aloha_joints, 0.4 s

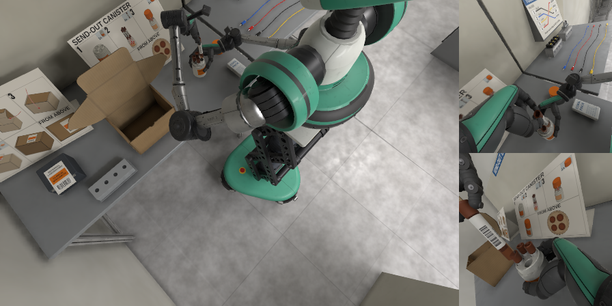R joints 22 7 -30 62 97 -46 -15, 478 84 941, -30 89 -34, 95 32 2, 52, tips 16 12 124, 21 78 125, 3 79 125, -13 79 122, -28 73 109. L joints 39 34 -34 106 62 -79 13, 465 72 1104, -19 -20 -96, -80 60 3, 4, tips 15 -33 124, 16 -60 125, 7 -45 63, -10 -43 56, -22 -42 51. Torso joints 420. Base. Camera -124 526 1846, 21 -25 -94, -72 -69 2
[0.673, 0.595, -0.595, 1.858, 1.079, -1.381, 0.218, 0.04, 0.015, -0.033, 0.124, 0.016, -0.060, 0.125, 0.007, -0.045, 0.063, -0.010, -0.043, 0.056, -0.022, -0.042, 0.051, 0.389, 0.126, -0.528, 1.079, 1.701, -0.799, -0.257, 0.54, 0.016, 0.012, 0.124, 0.021, 0.078, 0.125, 0.003, 0.079, 0.125, -0.013, 0.079, 0.122, -0.028, 0.073, 0.109, 0.420, 0.000, 0.000, 0.000]

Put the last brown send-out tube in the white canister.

[0.693, 0.571, -0.607, 1.818, 1.071, -1.377, 0.207, 0.00, 0.018, -0.053, 0.117, 0.019, -0.040, 0.117, 0.007, -0.045, 0.063, -0.010, -0.042, 0.056, -0.021, -0.041, 0.051, 0.391, 0.125, -0.528, 1.077, 1.701, -0.800, -0.256, 0.38, 0.015, 0.047, 0.116, 0.020, 0.059, 0.121, 0.004, 0.065, 0.122, -0.013, 0.074, 0.121, -0.028, 0.072, 0.109, 0.420, 0.000, 0.000, 0.000]
